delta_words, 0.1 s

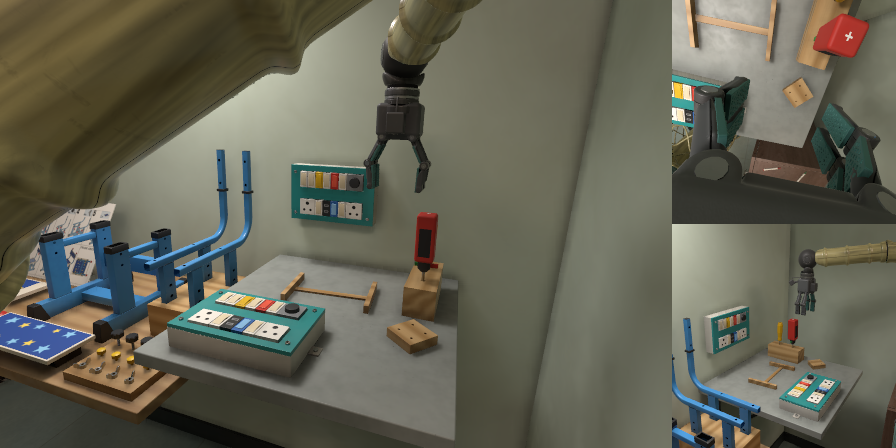R 120 93 694, 0 100 0, 93 0 -36, 80. Base. Camera 394, 1 25 97, 100 -3 0

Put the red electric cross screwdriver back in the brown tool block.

done
